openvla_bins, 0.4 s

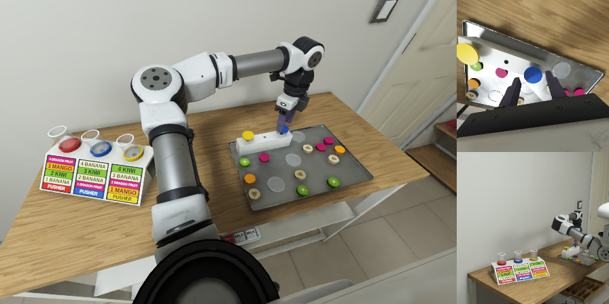R 193 -97 617, 0 65 76, 67 -56 49, 50. Base. Head -15 49. Camera 505, 0 -66 -75

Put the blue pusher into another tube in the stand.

128 135 136 128 128 128 98 128 128 128 128 128
